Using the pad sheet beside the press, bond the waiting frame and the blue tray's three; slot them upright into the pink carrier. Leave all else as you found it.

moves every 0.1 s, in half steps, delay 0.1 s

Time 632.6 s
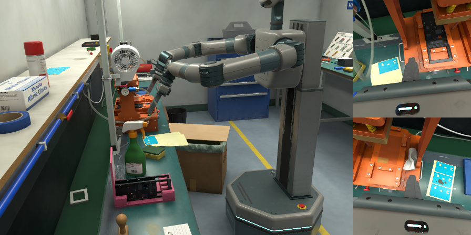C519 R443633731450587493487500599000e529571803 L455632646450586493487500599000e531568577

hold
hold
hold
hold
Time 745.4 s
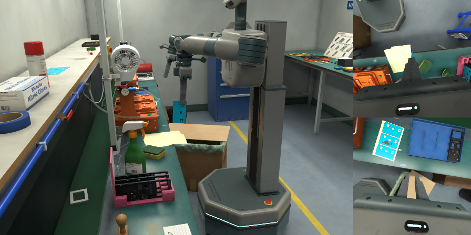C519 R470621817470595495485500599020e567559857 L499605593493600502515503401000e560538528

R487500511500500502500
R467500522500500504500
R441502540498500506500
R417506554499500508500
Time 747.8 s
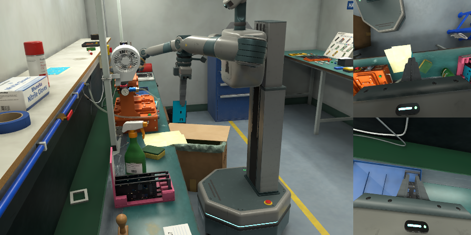C519 R396641864448585492486500599020e510565840 L499605593493600502515503401000e560539528

hold
R502496498
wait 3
R502494498
hold
hold
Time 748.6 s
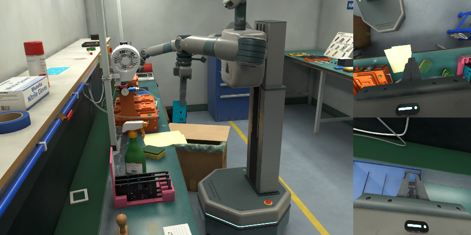C519 R396641863448585492486500599020e510565840 L499605593493600502515503401000e560539528

hold
R500512498
R494528500
R490546501
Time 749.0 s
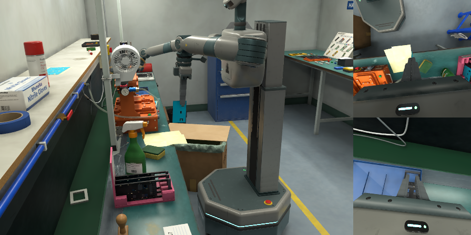C519 R396642863448585492486500599020e510565840 L499605593493600502515503401000e560539528

R488554501
R490550499
R496540498
R500530498
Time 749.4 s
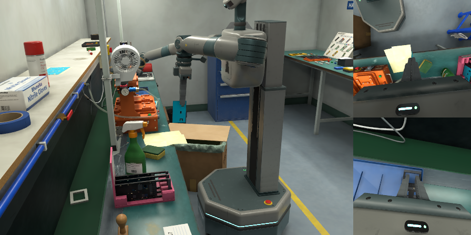C519 R394651864448585492486500599020e505570836 L499605593493600502515503401000e560539528

R502524500
hold
R502506500500500500522
R502502498
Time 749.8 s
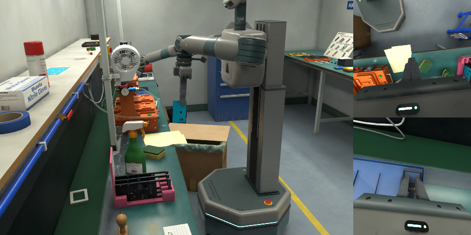C519 R393654864447585492486500599020e503573835 L499605593493600502515503401000e560539528

hold
hold
hold
hold
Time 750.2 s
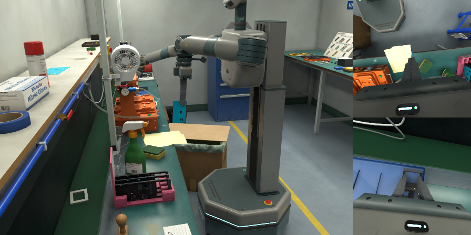C519 R393654864447585492486500599035e503573834 L499605593493600502515503401000e560539528

hold
hold
hold
hold
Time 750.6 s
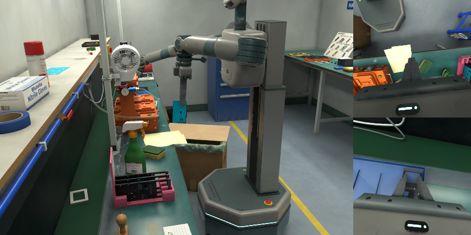C519 R393654864447585492486500599035e503573834 L499605593493600502515503401000e560539528

hold
hold
hold
hold
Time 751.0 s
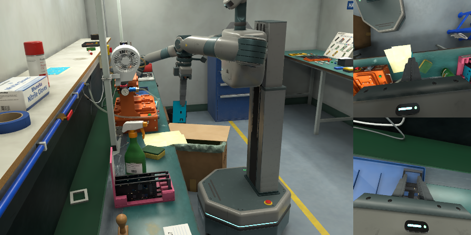C519 R393654864447585492486500599035e503573834 L499605593493600502515503401000e560539528

hold
hold
hold
hold
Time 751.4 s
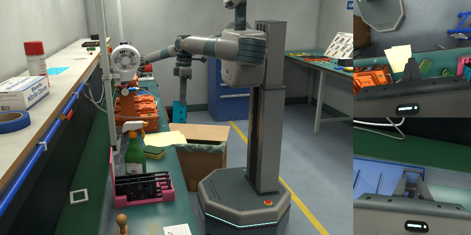C519 R393654864447585492486500599035e503573834 L499605593493600502515503401000e560539528

hold
hold
hold
hold
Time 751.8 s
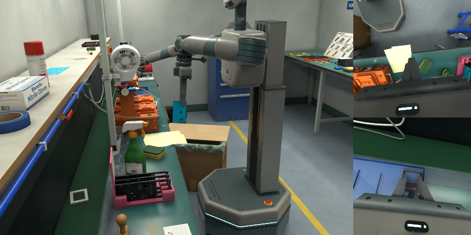C519 R393654864447585492486500599035e503573834 L499605593493600502515503401000e560539528

hold
hold
hold
hold
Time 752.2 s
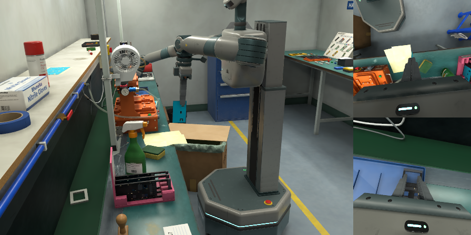C519 R393654864447585492486500599035e503573834 L499605593493600502515503401000e560539528

hold
hold
hold
hold
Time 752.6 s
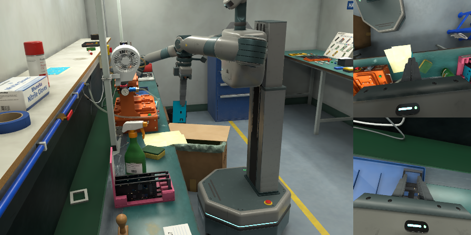C519 R393654864447585492486500599035e503573834 L499605593493600502515503401000e560539528

hold
hold
hold
hold
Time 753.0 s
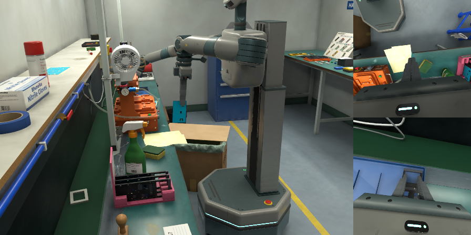C519 R393654864447585492486500599035e503573834 L499605593493600502515503401000e560539528

hold
hold
hold
hold
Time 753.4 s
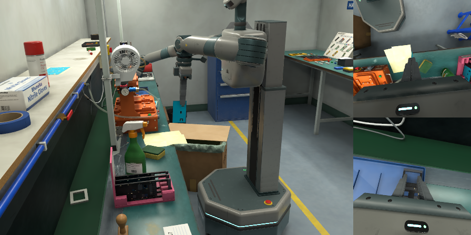C519 R393654864447585492486500599035e503573834 L499605593493600502515503401000e560539528

hold
hold
hold
hold
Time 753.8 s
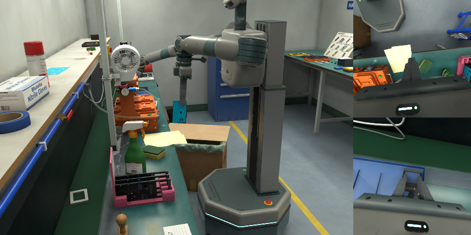C519 R393654864447585492486500599035e503573834 L499605593493600502515503401000e560539528

hold
hold
hold
hold
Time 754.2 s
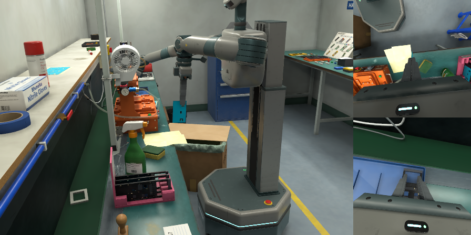C519 R393654864447585492486500599035e503573834 L499605593493600502515503401000e560539528

hold
hold
hold
hold
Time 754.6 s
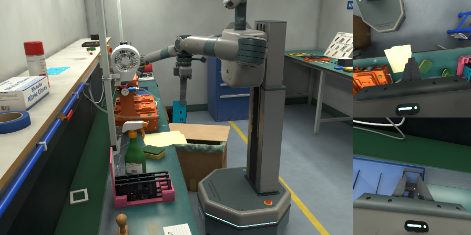C519 R393654864447585492486500599035e503573834 L499605593493600502515503401000e560539528

hold
hold
R502498498
R502482498e498486500
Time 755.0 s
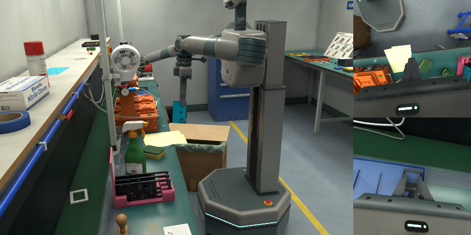C519 R393654864447585492486500599035e503573834 L499605593493600502515503401000e560539528

R504464496500498500500e505474508
R513442489500492500500
R528432476500484500500
R557440452500468500500
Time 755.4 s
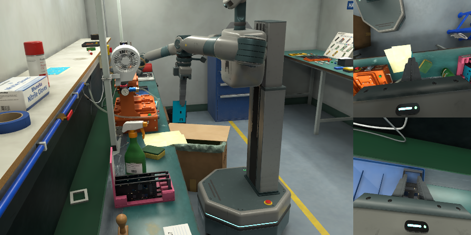C519 R394649863448585491484500599035e504570836 L499605593493600502515503401000e560538528

R585458426500452500500
R606472409500440500500
R616478400500432500500
R619480396498430500500
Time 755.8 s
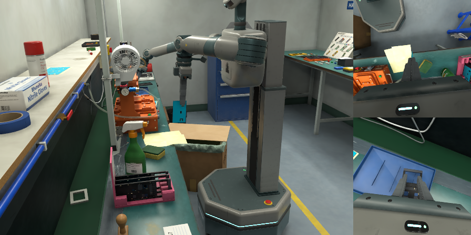C519 R407643852452585479460499592035e517564845 L499605593493600502515503401000e560538528

R619484394498428500500
R615490394498426500500
R607496395498426500500
R599504397498426498500
